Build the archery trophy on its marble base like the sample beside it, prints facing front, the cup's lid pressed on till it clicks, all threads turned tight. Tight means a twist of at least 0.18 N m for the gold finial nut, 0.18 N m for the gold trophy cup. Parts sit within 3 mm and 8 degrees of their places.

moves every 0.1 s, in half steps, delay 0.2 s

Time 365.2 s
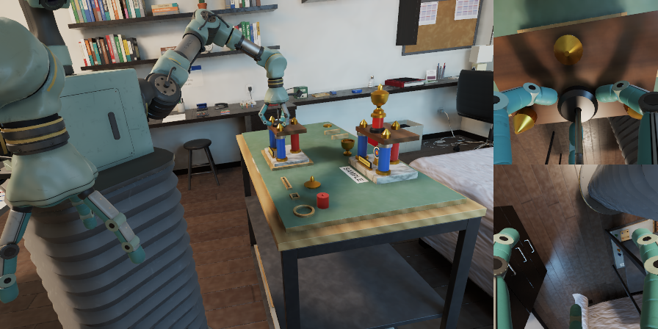C521 R434553329500600500566500575142t500418647i571541647m429541647e387510279 L523570535500600500548500412055t500535639i531482637m469483637e462475524

Lt500504499
L498496499t500501497
L498490499t500499497
L498478499t500498498
L496468499t500499501
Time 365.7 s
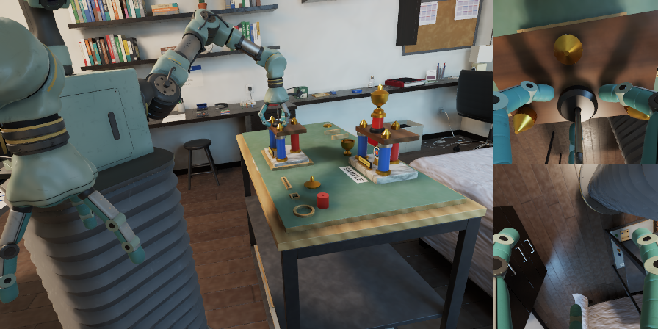C521 R434554329500600500566500575142t500418647i571541647m429541647e387510279 L523570535500600500548500412058t500537636i532482638m468482638e462475524

L496466499t500500503
hold
hold
L497496501
hold
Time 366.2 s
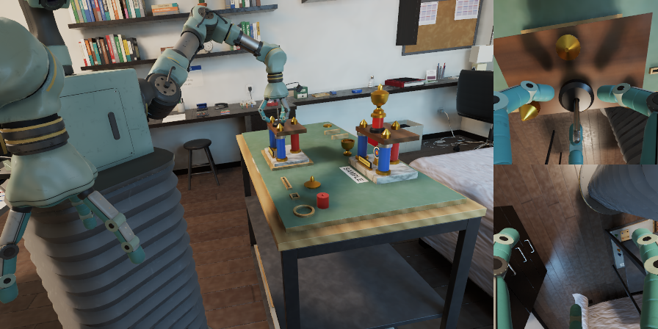C521 R434554329500600500566500575142t500418647i571541647m429541647e387510279 L523565535500600500548500412057t500536638i532482638m468482638e461473523

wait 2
Lt500506504i505497504m495497504
Lt500521509i517490509m483490509
Lt500535510i526485510m474484510
Lt500537505i532481505m467481505
Lt500525500i525485500m475485500
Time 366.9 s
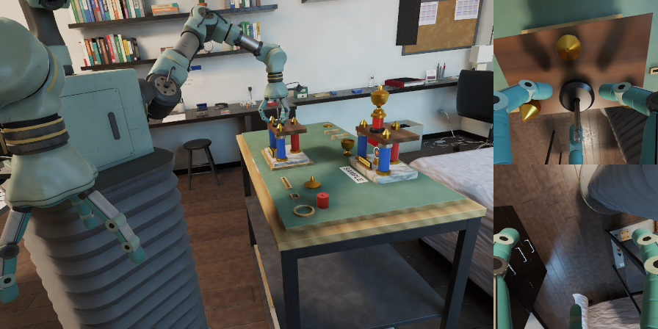C521 R434554329500600500566500575142t500418647i571541647m429541647e387510279 L523565535500600500548500412080t500549645i541476644m459476644e461473523

Lt500513498
Lt500505499m495497499
hold
hold
L497474497t500494500i496502500m504502500
